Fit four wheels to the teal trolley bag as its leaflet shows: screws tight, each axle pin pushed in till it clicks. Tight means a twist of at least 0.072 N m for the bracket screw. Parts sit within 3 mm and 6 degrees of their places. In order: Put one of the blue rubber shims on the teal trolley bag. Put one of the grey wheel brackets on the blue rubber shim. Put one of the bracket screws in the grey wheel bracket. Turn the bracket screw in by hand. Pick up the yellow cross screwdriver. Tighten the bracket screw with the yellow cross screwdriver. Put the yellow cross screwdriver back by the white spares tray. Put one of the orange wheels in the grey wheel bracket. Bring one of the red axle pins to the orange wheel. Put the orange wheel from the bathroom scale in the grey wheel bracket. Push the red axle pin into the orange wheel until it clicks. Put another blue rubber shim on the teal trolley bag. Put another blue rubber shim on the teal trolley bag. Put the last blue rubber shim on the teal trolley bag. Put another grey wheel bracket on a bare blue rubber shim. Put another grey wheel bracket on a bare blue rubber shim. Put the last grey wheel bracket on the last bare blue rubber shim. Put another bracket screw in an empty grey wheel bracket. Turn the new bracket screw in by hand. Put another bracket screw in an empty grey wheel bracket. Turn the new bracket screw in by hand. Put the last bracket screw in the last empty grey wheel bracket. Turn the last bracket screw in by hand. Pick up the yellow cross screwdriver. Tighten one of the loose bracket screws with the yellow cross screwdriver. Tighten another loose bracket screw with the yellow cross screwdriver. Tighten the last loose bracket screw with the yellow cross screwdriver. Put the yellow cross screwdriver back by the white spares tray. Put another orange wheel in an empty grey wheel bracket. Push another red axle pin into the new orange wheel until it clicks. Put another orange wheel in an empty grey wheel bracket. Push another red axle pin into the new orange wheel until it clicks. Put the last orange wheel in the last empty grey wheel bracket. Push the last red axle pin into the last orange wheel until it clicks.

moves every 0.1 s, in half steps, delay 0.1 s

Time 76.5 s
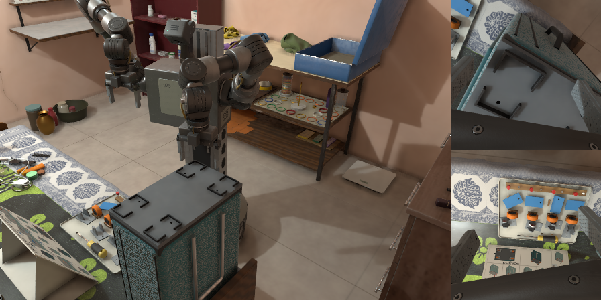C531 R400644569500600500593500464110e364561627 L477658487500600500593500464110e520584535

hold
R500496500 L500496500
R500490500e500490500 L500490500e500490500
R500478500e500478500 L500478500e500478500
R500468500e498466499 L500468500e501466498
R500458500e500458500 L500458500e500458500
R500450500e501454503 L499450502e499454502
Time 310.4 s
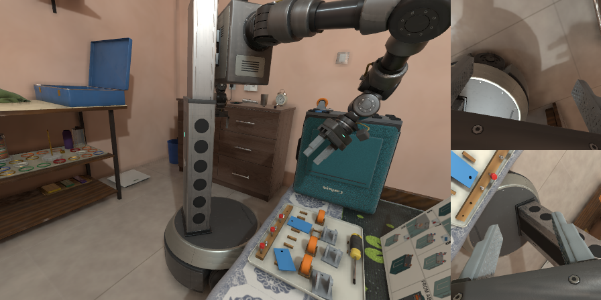C517 R571558406445583502421448467056e591458364 L494573632500600499595500532110e465451653

R459582426488518479500e427530455
R461584428489518475500
R463584429491520471500
R462584430492520467500
R462582430491520464500
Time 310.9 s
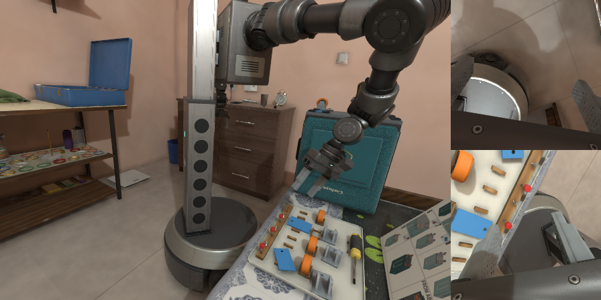C517 R561580388464593501408465485056e575463355 L494573632500600499595500532110e465451653

R464576434493518463500e449506478
R469572441495518462500e459516485
R473566446497516463500e470526493
R475560450499516464500e480538500
R476552458499510474500e486544505
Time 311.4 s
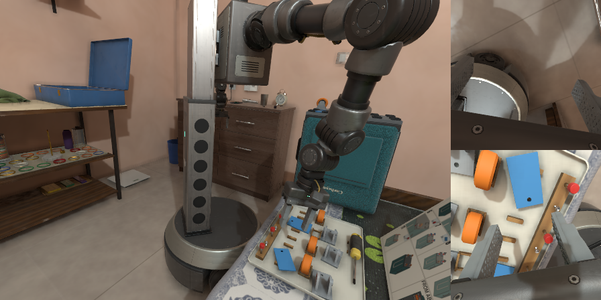C517 R553596374491600500400491500056e566468352 L494573632500600499595500532110e465451653

R479546468501504486500e488544506
R487528483
R494512495
R500502503
hold
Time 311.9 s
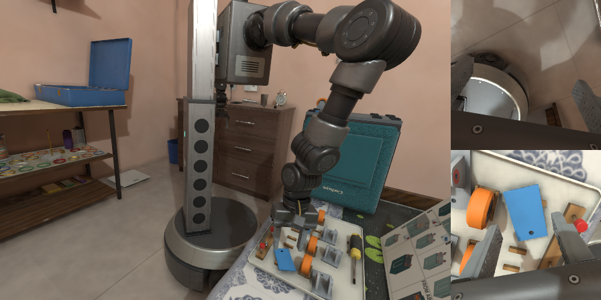C517 R550604368500600500400500503056e565474353 L494573632500600499595500532110e465451653

hold
R500520507498502499500
R500540510
R500550510
R500546503
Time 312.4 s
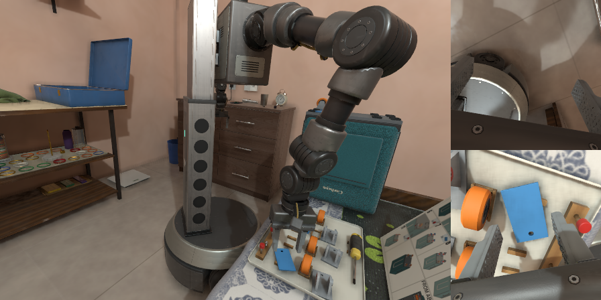C517 R550610369500600499400500504056e566480355 L494573632500600499595500532110e465451653

R499534502
R499522502
R500510500
hold
hold
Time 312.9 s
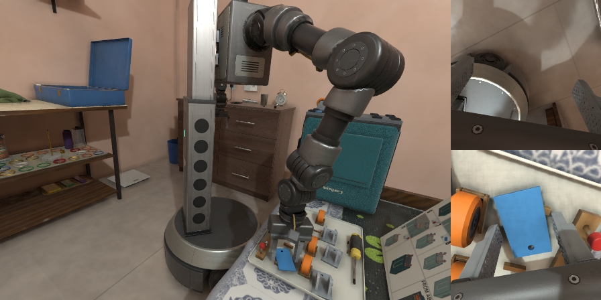C517 R550615369500600499400500504056e566486358 L494573632500600499595500532110e465451653

hold
R500500500500500500460
R500500500500500500460
R500500500500500500460
R501500498500500500460
R500500500500500500490
R500500500498500499490
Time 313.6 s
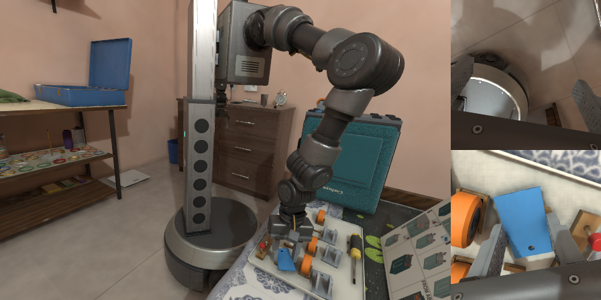C517 R550615369500600499400500504045e566486358 L494573632500600499595500532110e465451653

R500488500500500500490
R500466500
R505444511500498503500
R511434535501496508500
R522428558504492515500
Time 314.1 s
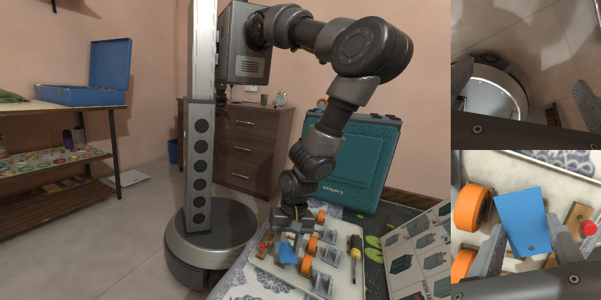C517 R551606372498600499400498503045e566477354 L494573632500600499595500532110e465451653

R529424570506488522500
R532420575508486526500
R533418573508486526500
R536416573508486526500
R539416572508486523500
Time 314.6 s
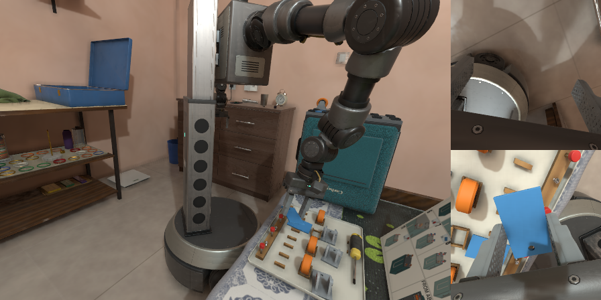C517 R560583392477597505403478489045e569465352 L494573632500600499595500532110e465451653

R541416574509486521500
R540418571509486521500
R541418569509486519500
R546416570508486516500e553494526
R547416568508488516500
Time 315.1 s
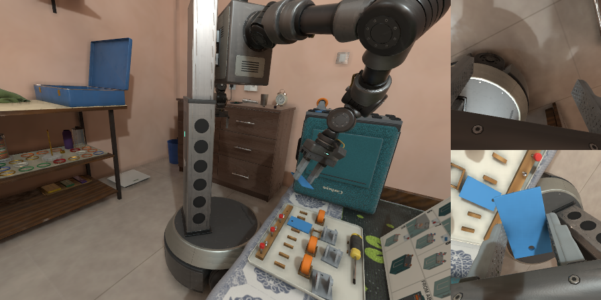C517 R570562409462592508410465475045e578464356 L494573632500600499595500532110e465451653

R550416568509488514500
R550418568511488513500
R552416567510486510500e561482539
R555416567509486509500e569470548
R556418565509488509500e570452550
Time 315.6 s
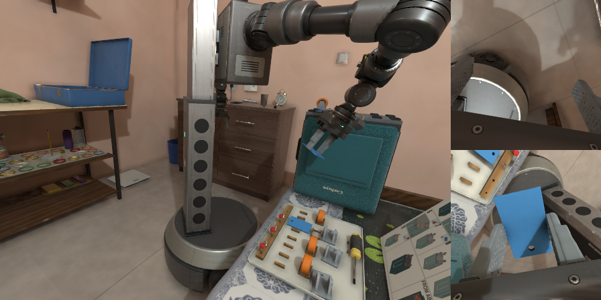C517 R582543424454588511416461463045e592459365 L494573632500600499595500532110e465451653

R559418565510488507500e566436552
R560418563509488504500e558428557
R562418562509488501500e553418556
R563420560509488501500e547414561
R566420560508488499500e540416561
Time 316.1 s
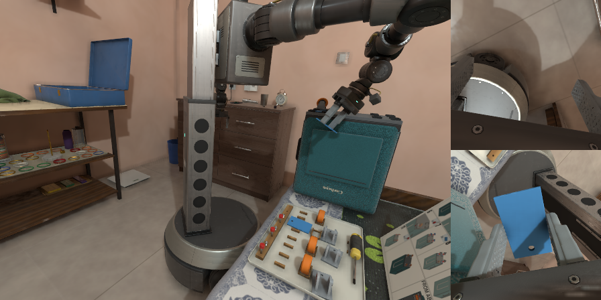C517 R597523440451586512421462452045e606441379 L494573632500600499595500532110e465451653

R567424558508488496500e532430558
R571424556509488494500e526426560
R572426554509488494500e523432564
R573426553507488493500e520434568
R577428553506488492500e517428576
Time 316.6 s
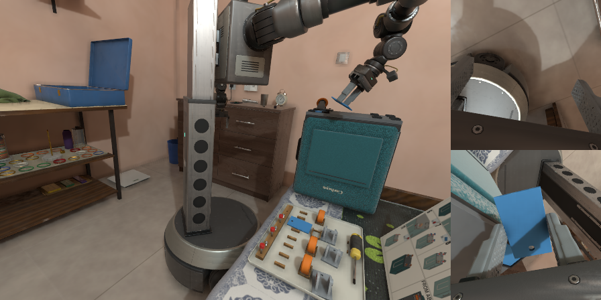C517 R615503453453587513426469441045e613423395 L494573632500600499595500532110e465451653

R581430551505488489500e511428580
R584434551505488486500e509438583
R586438548505488486500e508450587
R590442546504486484500e508454595
R598452546504486484500e507460603
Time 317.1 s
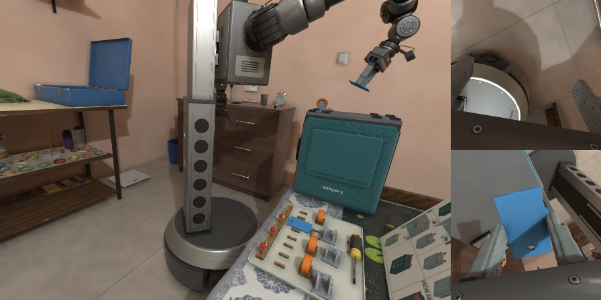C517 R637487466461591513430479432045e616408417 L494573632500600499595500532110e465451653

R603462545503486482500
R608480541502488480500
R610506535502486477500
R605540526500486476500
R587574516499486474500
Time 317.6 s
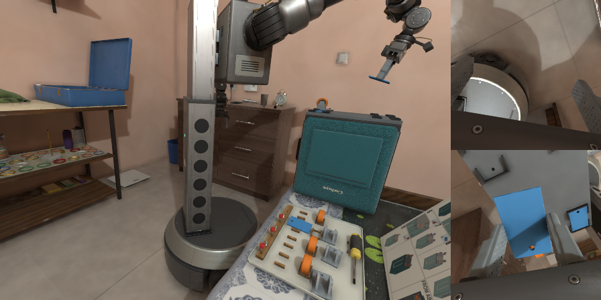C517 R665486476478597510437494422045e619407444 L494573632500600499595500532110e466451653

R566600508499486474500
R545610503500488473500e527566463
R527604500500488476500e523564450
R514588498499490477500e519558450
R507558497499494484500e513542462
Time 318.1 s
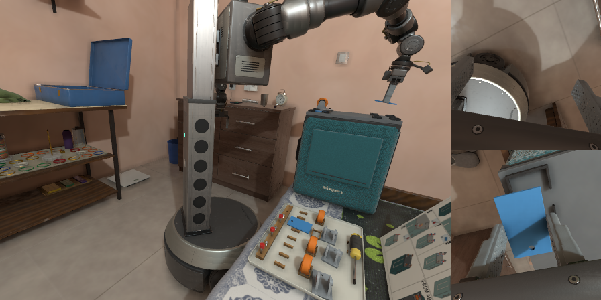C517 R674510477497600508446505416045e625423439 L494573632500600499595500532110e465451653

R501528498
hold
R498502499
hold
hold
hold
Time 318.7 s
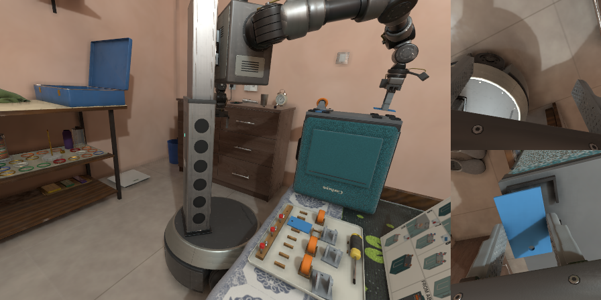C517 R674512477498600508446505416045e625426437 L494573632500600499595500532110e465451653

hold
R500502497
hold
hold
hold
R492508494504500495500
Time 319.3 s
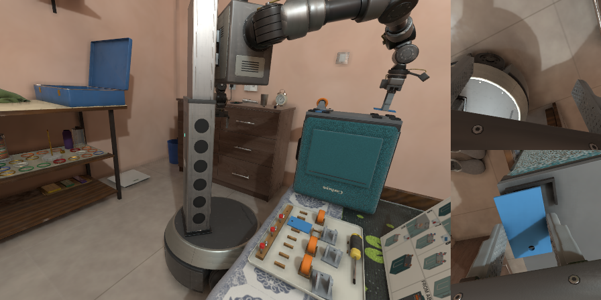C517 R674512477498600508446505416045e626426437 L494573632500600499595500532110e465451653

R483516490507500493500
R485518489
R495514494
R502508497
R504504498
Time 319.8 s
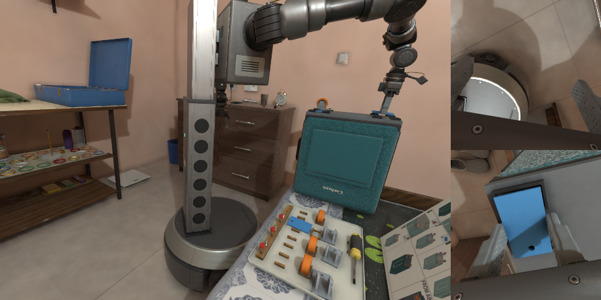C517 R672516475501599511446510416045e625428429 L494573632500600499595500532110e465451653

R501502496496500495500
R497504493493500490500
R499506494489500495500
R500506497488500503500
R501510498485500507500
